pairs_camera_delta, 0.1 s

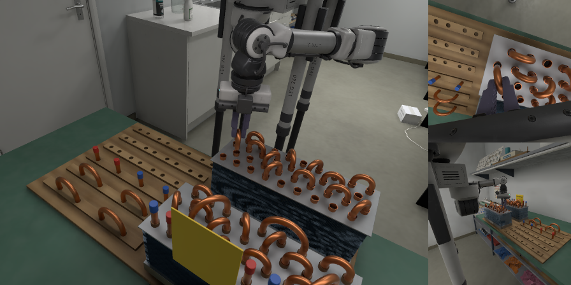R 61 -26 674, -7 80 60, 100 9 0, 12. Base. Camera 596, 7 -80 -59

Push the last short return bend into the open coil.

position x=+0 y=+5 z=+5 rotation rx=-0.5 ry=-0.2 rz=-0.7 grip=-12 | base forward=+0 left=+0 turn_left=+0.0
